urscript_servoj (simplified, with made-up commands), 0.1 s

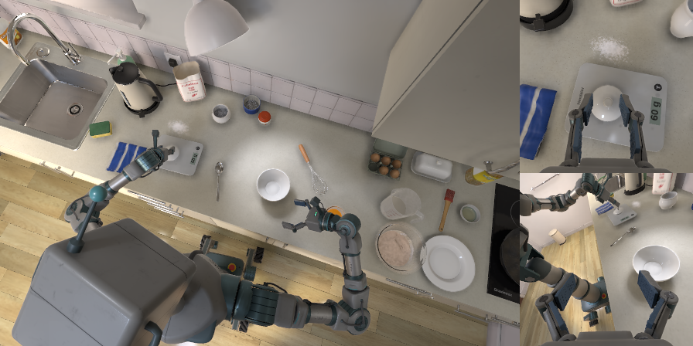R joints -3 64 22 124 -54 80 -30, 338 -268 1135, 10 87 -49, 91 -28 -30, 96. L joints 37 53 -39 115 -144 82 50, 540 315 965, 58 8 -81, 13 -99 -1, 44. Torso joints 415. Base. Camera 119 -194 2196, 31 6 -95, 22 -98 1
right: servoj([-0.0502, 1.1213, 0.3814, 2.1588, -0.9495, 1.3988, -0.5218])
right: rq_move(0)
left: servoj([0.6417, 0.9326, -0.6815, 2.0116, -2.5064, 1.4272, 0.8807])
left: rq_move(138)
set_torso([0.415])
set_base([0.000, 0.000, 0.0000])

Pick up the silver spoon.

right: servoj([-0.0510, 1.1210, 0.3825, 2.1598, -0.9497, 1.3988, -0.5212])
left: servoj([0.6661, 0.9954, -0.6308, 2.0695, -2.4204, 1.4753, 0.8716])
